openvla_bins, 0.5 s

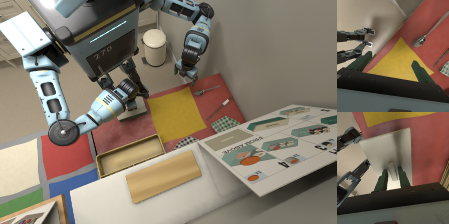R -220 -31 942, -19 37 91, 35 89 -29, 28. L 92 -194 951, -5 34 94, 77 61 -18, 110. Base. Camera 964, 4 -33 -94

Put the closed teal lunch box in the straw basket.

131 126 125 105 70 148 65 128 128 128 128 128 128 255 128 128 128
